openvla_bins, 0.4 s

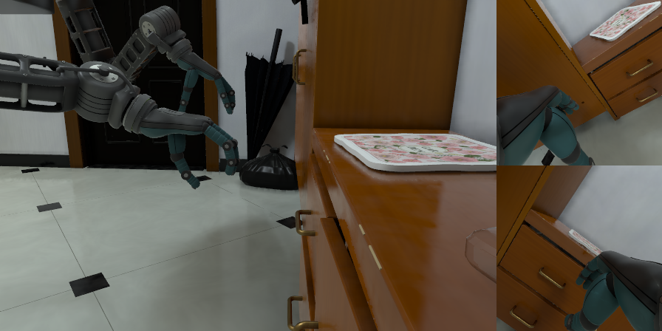R -62 13 637, 40 89 21, 91 -38 -13, 53, tips 15 13 124, 21 81 126, 4 81 125, -12 81 122. L -104 -138 919, 0 97 25, -100 0 -1, 96, tips 15 12 123, 21 -106 124, 4 -106 125, -13 -107 122. Camera 625, 0 -97 -25

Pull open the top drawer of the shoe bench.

169 146 156 126 143 89 115 128 125 128 128 125 128 128 124 128 128 127 128 128 128 128 128 128 128 255 128 128 128 128 128 128 128 128 128 128 128 128
